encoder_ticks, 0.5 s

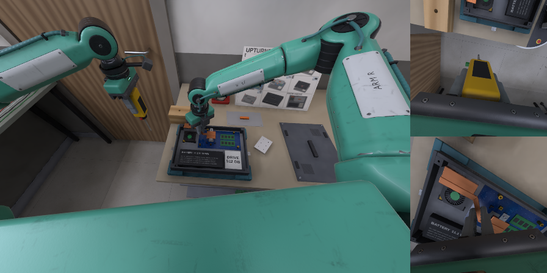R joints 103 19 -116 106 -82 66 -128, 503 -26 70, -4 0 -100, 51 -86 -2, 9. L joints 93 47 -80 113 97 -99 -33, 524 202 227, 0 -2 -100, -99 16 0, 42. Torso joints 601. Base. Camera 127 -6 572, 56 -6 -83, -10 -99 0
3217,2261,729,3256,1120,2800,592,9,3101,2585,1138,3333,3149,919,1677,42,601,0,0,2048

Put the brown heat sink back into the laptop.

3201,2258,723,3247,1113,2794,588,0,3102,2585,1139,3333,3150,918,1677,32,601,0,0,2048
